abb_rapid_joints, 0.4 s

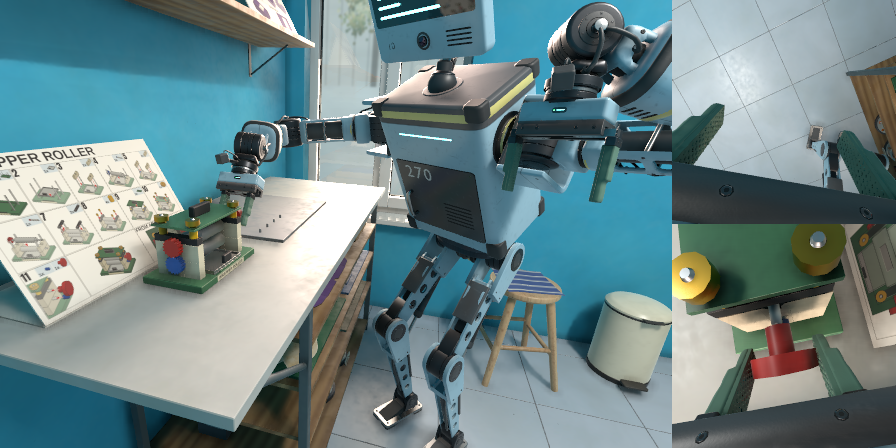R joints 107 55 -84 102 -102 56 10, 598 -234 79, 41 34 -85, 62 -78 -1, 54. L joints 142 85 -79 132 103 -110 48, 350 394 267, 19 8 -98, 1 -100 -8, 110. Torso joints 379. Base. Camera 909 619 370, -57 -76 -32, -80 59 4
T_ROB_R: MoveAbsJ [107.4,55.1,-84.0,102.2,-102.2,56.0,10.1], vmax, fine, tool0;
T_ROB_R: g_MoveTo 54.4;
T_ROB_L: MoveAbsJ [142.0,85.1,-78.8,132.1,103.3,-109.7,48.2], vmax, fine, tool0;
T_ROB_L: g_MoveTo 110.0;
Set_torso [379.1];
Set_base [0.0,0.0,0.0];

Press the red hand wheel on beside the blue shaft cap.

T_ROB_R: MoveAbsJ [107.5,53.9,-83.8,101.0,-102.2,56.2,10.1], vmax, fine, tool0;
T_ROB_R: g_MoveTo 44.6;
Set_base [0.1,0.2,0.0];
